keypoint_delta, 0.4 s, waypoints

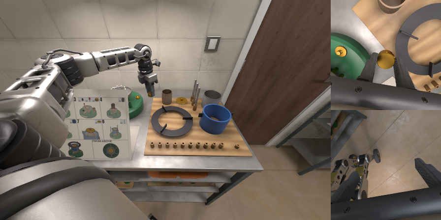R 432 265 -115, 0 100 0, 84 0 -54, 110. L -82 332 532, 8 100 5, 62 -1 -79, 33. Base. Head 33 41. Camera 479, 0 66 75, 100 0 0

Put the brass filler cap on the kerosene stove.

L422514554497501510500500497 B500500500
